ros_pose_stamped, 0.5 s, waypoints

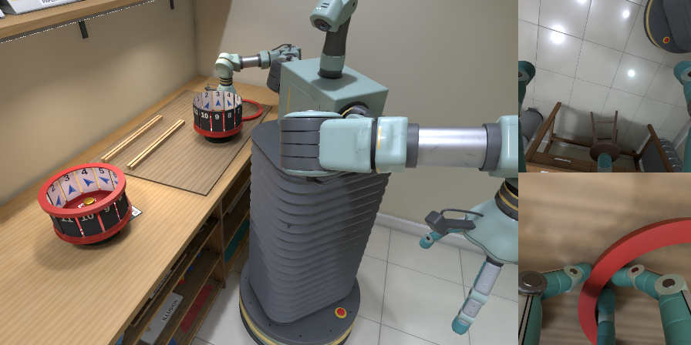R 99 -618 24, 0 0 -100, -94 -35 0, 22, tips 0 -23 146, 13 9 143, -14 11 144. L 164 587 339, 0 0 -100, 0 -100 0, 142, tips 0 82 147, 71 -41 147, -71 -41 147. Base. Camera 587 713 759, -36 -71 -61, -90 43 3
right_pose: {position: {x: 0.0987, y: -0.6179, z: 0.0241}, orientation: {x: -0.822, y: 0.569, z: 0.000, w: 0.000}}
right_gripper: {position: 0.0220}
right_thumb: {thumb_x: 0.0000, thumb_y: -0.0235, thumb_z: 0.1461}
right_index: {index_x: 0.0128, index_y: 0.0094, index_z: 0.1434}
right_middle: {middle_x: -0.0142, middle_y: 0.0108, middle_z: 0.1440}
left_pose: {position: {x: 0.1643, y: 0.5869, z: 0.3395}, orientation: {x: 1.000, y: -0.001, z: -0.002, w: 0.000}}
left_gripper: {position: 0.1421}
left_thumb: {thumb_x: 0.0000, thumb_y: 0.0820, thumb_z: 0.1466}
left_index: {index_x: 0.0711, index_y: -0.0410, index_z: 0.1465}
left_middle: {middle_x: -0.0711, middle_y: -0.0410, middle_z: 0.1465}
base: {forward: 0.0000, left: 0.0000, turn_left: 0.000}

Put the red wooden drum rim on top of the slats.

right_pose: {position: {x: 0.0979, y: -0.6197, z: 0.0301}, orientation: {x: -0.822, y: 0.569, z: 0.000, w: 0.000}}
right_gripper: {position: 0.0006}
right_thumb: {thumb_x: 0.0000, thumb_y: -0.0120, thumb_z: 0.1416}
right_index: {index_x: 0.0062, index_y: 0.0034, index_z: 0.1396}
right_middle: {middle_x: -0.0065, middle_y: 0.0035, middle_z: 0.1398}
left_pose: {position: {x: 0.1642, y: 0.5873, z: 0.3392}, orientation: {x: 1.000, y: -0.001, z: -0.001, w: 0.000}}
base: {forward: 0.0002, left: 0.0000, turn_left: 0.000}
